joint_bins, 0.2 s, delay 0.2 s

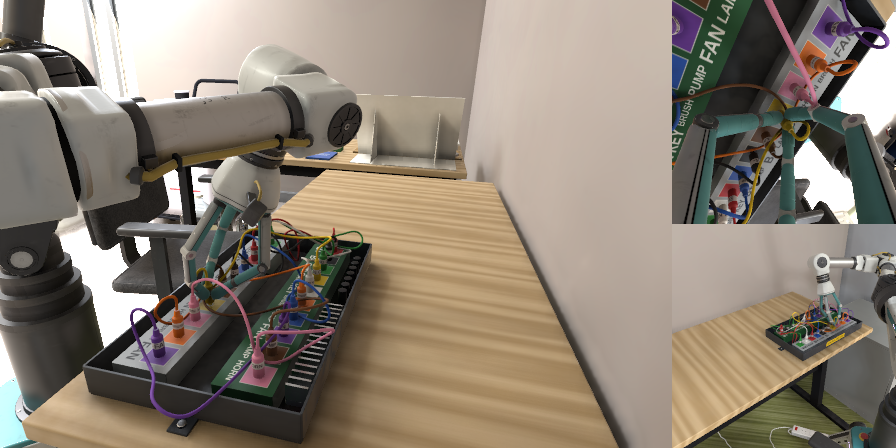R joints 115 105 -98 123 -73 106 63, 261 -380 59, -31 22 -93, -70 61 38, 7, tips 0 -8 197, 9 2 198, -7 10 199. Torso joints 157. Base. Camera 187 -887 346, 44 82 -36, 89 -46 2

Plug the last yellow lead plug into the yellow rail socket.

128 128 128 128 128 127 128 15 128 128 128 128 128 128 128 128 128 128 128 128 128
